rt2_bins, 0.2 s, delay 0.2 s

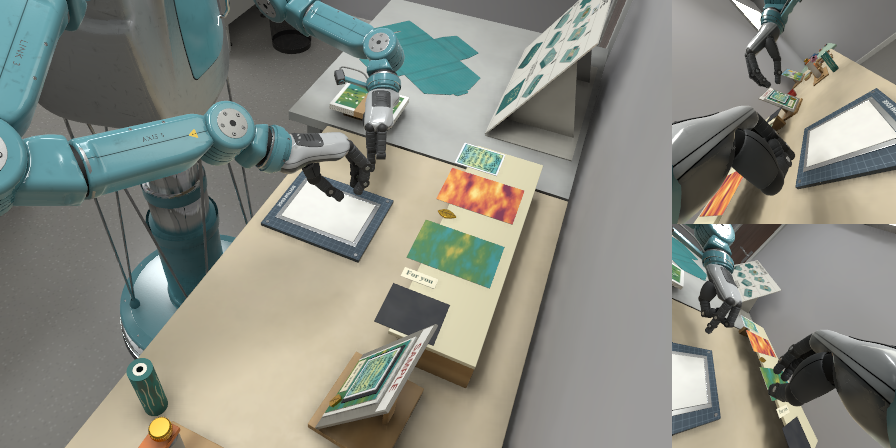R 411 -281 176, 42 5 -91, 83 39 40, 14, tips 15 32 125, 23 61 125, 6 61 126. L 450 -105 79, 3 -41 -91, -7 91 -41, 0, tips 21 -44 80, 17 -48 125, 6 -43 74. Base. Camera 441 -908 764, -5 68 -73, 99 10 3

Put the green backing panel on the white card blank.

0 131 135 124 91 128 158 217 128 128 128 128 128 128 128 128 128 128 128 128 128 128 128 255 128 128 128 128 128 128 128 128 128 128 128 128
